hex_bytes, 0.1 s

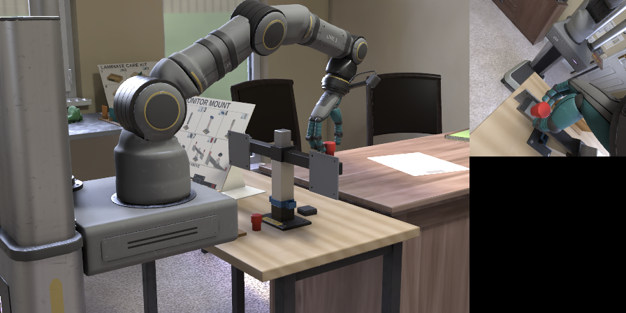R 205 286 1401, 18 98 12, -84 21 -50, 35, tips 13 15 105, 20 63 105, 5 63 105. Base. Camera 514, 0 22 98, 100 2 0

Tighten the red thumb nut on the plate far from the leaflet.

8067FD7FE80A80C814A7D8018398008007CC8008007C2801800800800
